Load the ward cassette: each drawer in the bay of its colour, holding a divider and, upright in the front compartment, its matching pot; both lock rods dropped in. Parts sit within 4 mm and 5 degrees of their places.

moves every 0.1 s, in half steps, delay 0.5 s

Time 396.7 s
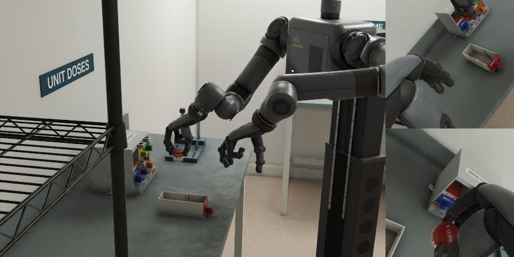C518 R489644636500600501407500537028t517523623i526569625m506566624r486543556e540617710 L534624566500600498586500450072t517498624i528409625m506409624r487460566e641561556

R500548500
R499524502
Rt500511498m500496499
R500500500
hold
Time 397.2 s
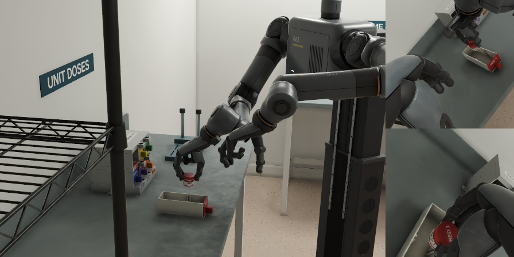C518 R498658619500600501403500523028t517523623i526569625m506566624r486543556e545615700 L534624566499600498586500450072t517498624i528409625m506409624r487460566e641561556

hold
R503508503500498500500
R505520504
R504530501
R500534500
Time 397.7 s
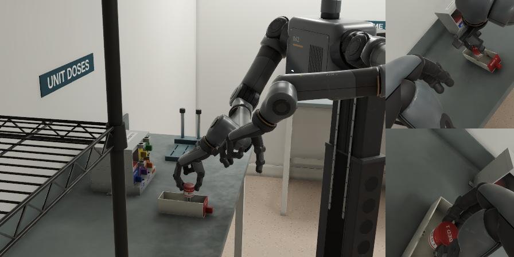C518 R498665618500600500403500523028t517523623i526569625m506566625r486543556e546616700 L534624566499600498586500450072t517498624i528409625m506409624r487460566e641561556

R500536500e500500500
R500536500
R497534501
R499528502
R501516503
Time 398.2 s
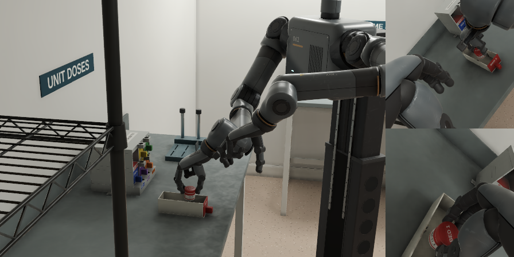C518 R498669619501600500402500522028t517523623i526569625m506566625r486543556e547617701 L534624566499600498586500450072t517498624i528409625m506409624r487460566e641561556

hold
R500500500
hold
Rt501508499i500495499m500497499
Rt500503500i500498500m500499500
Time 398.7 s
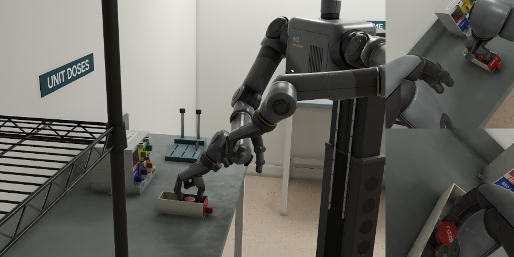C518 R498677619501600501402500522028t517523623i526569625m506566625r486543556e548617700 L534624566500600498586500450072t517498624i528409625m506409624r487460566e641561556

Rt500499500i500501500m500501500
Rt500499500i500502500
Rt500498500i500502500m500502500
Rt500498500i500503500m500503500
Rt500497500m500503500
Rt500499500m500505500r500499503
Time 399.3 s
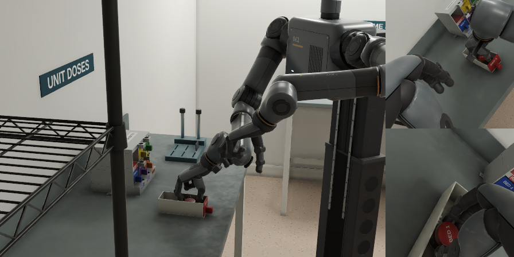C518 R498679619501600500402500522029t516522624i526570625m506567625r486543556e548617700 L534624566499600498586500450072t517498624i528409625m506409624r487460566e641561556

Rr500498506
Rt500501500r500497507
R500500500499500497500r500499506
R497498501496500486500r500500505
R496494501494500473500
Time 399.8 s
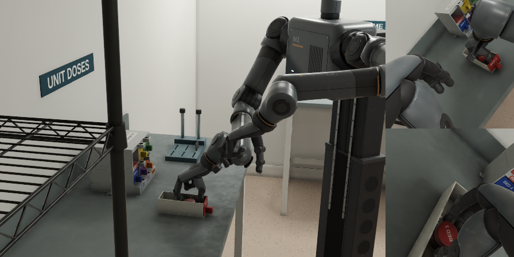C518 R498679619501600500402500522036t516519624i526573625m506570625r486543556e548617700 L534624566499600498586500450072t517498624i528409625m506409624r487460566e641561556

R496492501492498466500
R498492499493498464500
R497492501493500464500
R498492499493500464500
R501494498492500466500
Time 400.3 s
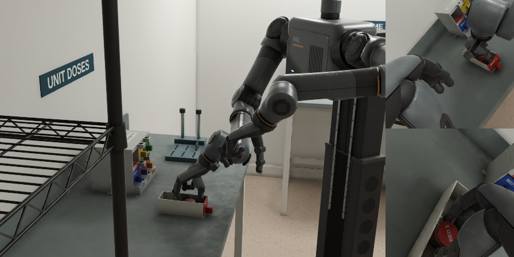C518 R498678619507600499403508522037t516520624i526573625m506574625r487540565e548617700 L534624566499600498586500450072t517498624i528409625m506409624r487460566e641561556

R503494499493500468500
R507496498496500480500
R510496495
R514498496e497500503
R516498497500500500500e496500507
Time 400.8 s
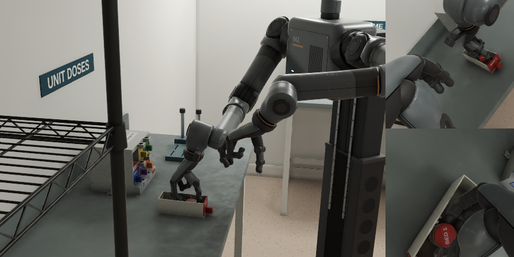C518 R498676618539592492411540520037t516520624i526574625m506574625r487540566e545615699 L534624566499600498586500450072t517498624i528409625m506409624r487460566e641561556

R509500499e496500505
hold
hold
hold
hold
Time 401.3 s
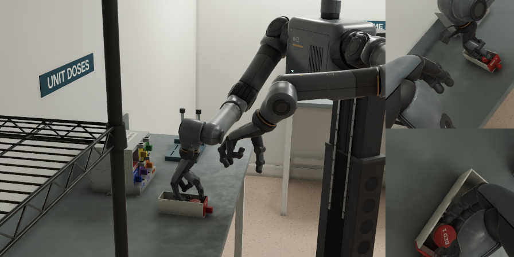C518 R501675617550586489416551518037t516520624i526574625m506574625r487540566e543613697 L534624566500600498586500450072t517498624i528409625m506409624r487460566e641561556

hold
R497486501t500506500i499494500m500494500
R495474503e487494508
R495464503i499494500m500494500e476490516
R498460506t500505500i499494500m500494500e472490523
R500466525501500504500t500504500e470496543
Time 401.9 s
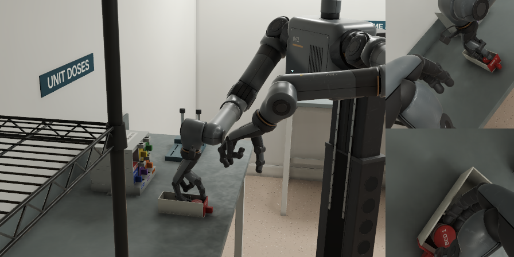C518 R502675617550586489416551518037t516520624i526574625m506574625r487540566e543613698 L534624566499600498586500450072t517498624i528409625m506409624r487460566e641561556

R501480551502500507500t501500500i500498500m500499500e471504566
R503494576502500507500t501505499i500497499m500497499r500500499e482516584
R502498593501500509500t500502500i500500499m500499500r500500501
R503498602501498509500m500499500
R502498606503498509500i500501500r500500501
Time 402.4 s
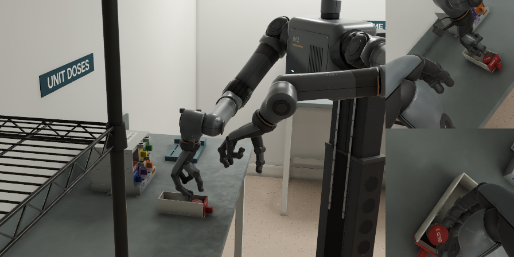C518 R501667618550586489416551519022t516527624i525565625m506565625r487540566e539612701 L534624566500600499586500450072t517498624i528409625m506409624r487460566e641561556

R502500606505500512500
R502500606505500512500e519504600
R502500606503500511500e520496603
R502500608503500511500e525490600
R501500609503500511500e532484598
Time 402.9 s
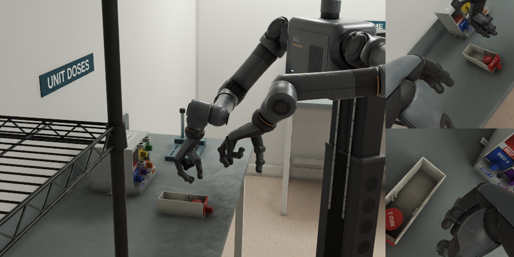C518 R502666641542590490412543519016t517530624i525563624m506563625r487540567e536616724 L534624566499600498586500450072t517498624i528409625m506409624r487460566e641561556

R502500606503498511500e539480594
R504500606503498511500e549480589
R502500606505500512500e550470587
R498500606505500512500
R491500606503500511500
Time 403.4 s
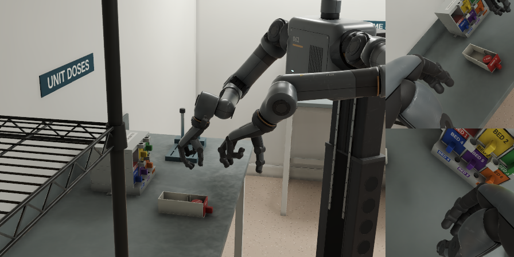C518 R502666667532594493408533520017t517530624i525563624m506563625r487540567e542617751 L534624566500600499586500450072t517498624i528409625m506409624r487460566e641561556

R479500605503500511500
R470500602503500511500
R468500601503500511500e530434558
R474500603503500511500e530430551
R482500603503500511500e535430547
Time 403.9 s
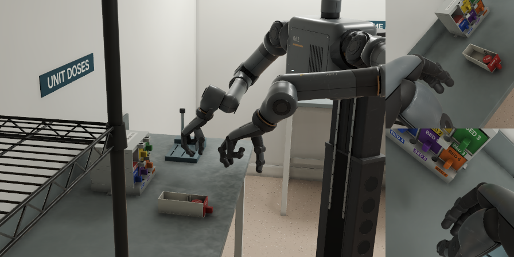C518 R502666699521598495404521520017t517530624i525563624m506563625r487540567e555609776 L534624566499600498586500450072t517498624i528409625m506409624r487460566e641561556

R492500598503500511500e540436540
R509500585503500509500e540442532
R523502572501500509500
R536506560501500509500
R541510549502500507500
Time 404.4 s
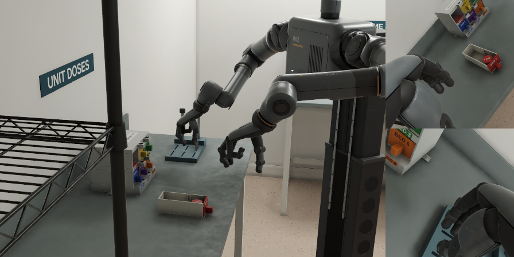C518 R495666727510599497403511520017t517530624i525563624m506563625r487540567e565592793 L534624566500600499586500450072t517498624i528409625m506409624r487460566e641561556

R535518530503500505500
R521526513
R510520503
R500508500
hold
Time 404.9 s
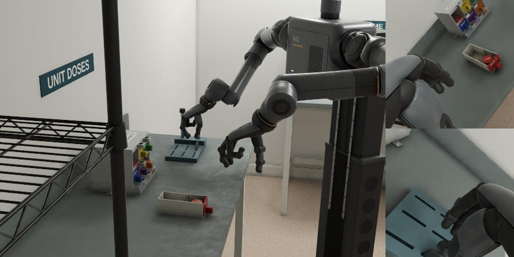C518 R498666746503600499402503520017t517530624i525563624m506563625r487540567e577578801 L534624566500600498586500450072t517498624i528409625m506409624r487460566e641561556

hold
R500510500
R499520502500502500500
R497526501
R497524501e497516495
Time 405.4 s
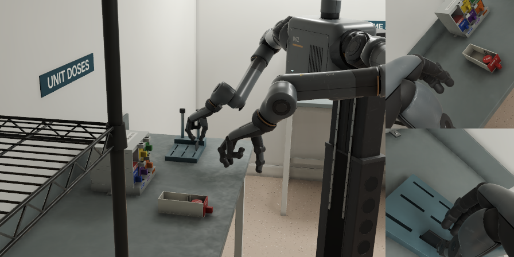C518 R503671750500600500402500520017t517530624i525563624m506563625r487540567e583579802 L534624566500600498586500450072t517498624i528409625m506409624r487460566e641561556

R500514500e497508497
Re498500499
hold
R500498500
hold
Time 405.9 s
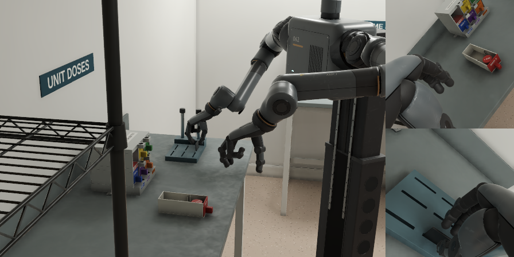C518 R503675750501600500402501521017t517530624i525563624m506563625r487540567e583582801 L534624566499600498586500450072t517498624i528409625m506409624r487460566e641561556

hold
hold
R499500497
hold
R500500500
hold
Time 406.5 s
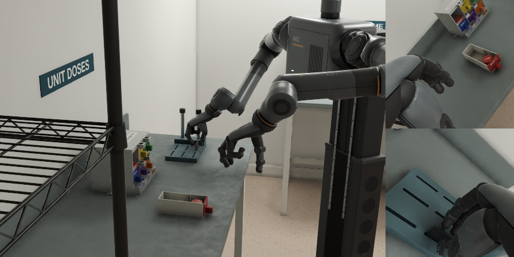C518 R503676750501600500402501521017t517530624i525563624m506563625r487540567e583583800 L534624566499600498586500450072t517498624i528409625m506409624r487460566e641561556

hold
Rt500506500i500496501m500494500
hold
Rt500506500i500495500m500494500
Rt500505500i499493500m500494500
Rt500505500i499493500m500494500
Rt500505500i499493500
R497490501t500503499i500498499m500498499r500500499
